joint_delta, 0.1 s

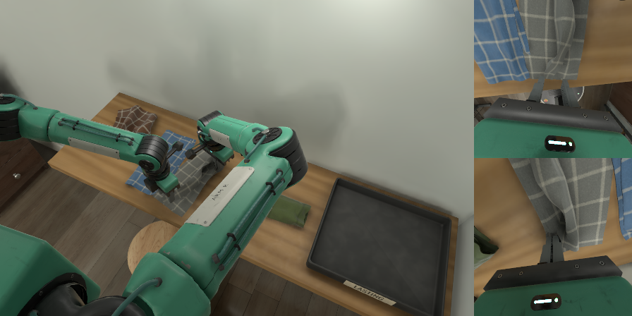R joints 82 17 -122 67 -88 55 77, 681 -136 17, 5 -4 -100, 42 91 -1, 2. L joints 67 14 -97 93 67 -79 58, 499 -31 57, 0 -1 -100, -42 -91 1, 36. Torso joints 798. Base. Camera 85 -393 927, 57 18 -80, 31 -95 0

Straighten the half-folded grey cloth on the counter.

R501500500501500500500501 L494461503480495491517500 B500500500
